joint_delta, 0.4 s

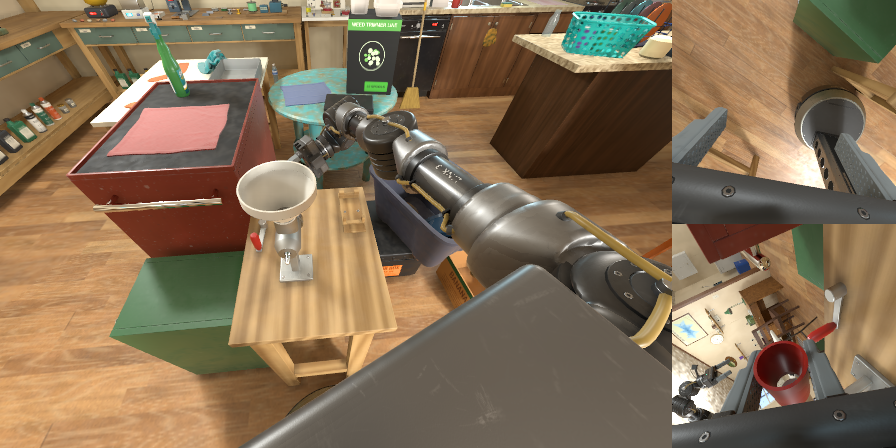R joints 83 16 -110 20 -52 87 -55, 680 -177 155, -10 93 -35, -16 -36 -92, 39. L joints -9 134 16 117 -70 40 134, 384 462 353, 0 0 -100, 0 -100 0, 110. Torso joints 715. Base. Head -28 50. Camera 118 -37 607, 57 -31 -76, -48 -88 0

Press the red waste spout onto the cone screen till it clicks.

R500505515510472485468461 B500500500
